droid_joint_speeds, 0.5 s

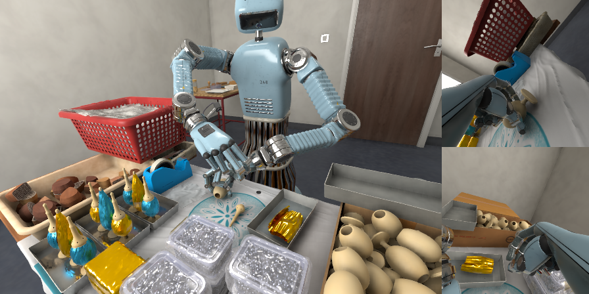R joints 115 21 -126 55 34 28 105, 664 195 171, -24 27 -93, 53 84 11, 2, tips 16 74 125, 26 93 127, 6 92 126, -9 64 57, -23 63 50. L joints 35 43 -27 93 86 -45 -68, 581 75 23, 31 -6 -95, -23 96 -14, 43, tips 16 -59 128, 26 -117 127, 7 -119 127, -9 -63 70, -21 -60 61. Torso joints 219. Camera 1068 437 444, -75 -54 -39, -56 83 -7

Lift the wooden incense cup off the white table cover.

[0.00, 0.00, 0.00, 0.00, 0.00, 0.00, 0.00, 1.00, 0.002, 0.021, -0.008, -0.005, -0.013, -0.006, 0.000, -0.012, -0.005, 0.000, -0.001, -0.003, 0.000, 0.001, -0.004, 0.03, 0.07, 0.02, 0.12, -0.03, -0.04, 0.16, 0.78, 0.001, -0.012, -0.002, -0.001, 0.012, -0.001, -0.002, 0.011, -0.001, 0.001, 0.001, -0.011, 0.000, 0.000, -0.008, 0.000]
